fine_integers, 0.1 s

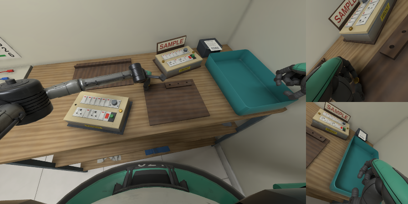R 357 -456 205, -2 1 -100, 100 0 -2, 14, tips 17 26 107, 17 68 108, 6 43 74, -10 40 66, -22 39 60. L 560 11 6, 0 -1 -100, -98 19 0, 5, tips 18 -32 107, 18 -61 108, 6 -44 74, -10 -40 66, -22 -39 60. Base. Head -2 53. Camera 109 -3 529, 55 -2 -84, -3 -100 0
35705,-45624,20493,-22081,-22047,35,1421,1718,2625,10659,1722,6765,10754,648,4327,7436,-1023,3997,6586,-2152,3909,5971,55999,1134,631,19993,-24143,97,546,1796,-3167,10687,1796,-6069,10803,627,-4357,7390,-983,-4043,6641,-2166,-3886,5988,0,0,0,-334,9331

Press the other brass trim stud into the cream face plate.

35706,-45622,20491,-22081,-22046,35,1476,1722,2617,10660,1743,6818,10799,647,4328,7447,-1032,3976,6522,-2079,3931,5916,55999,1133,626,19992,-24144,95,236,1796,-3261,10681,1891,-5708,10787,623,-4362,7405,-984,-4045,6647,-2148,-3886,5998,2,1,0,-324,9329
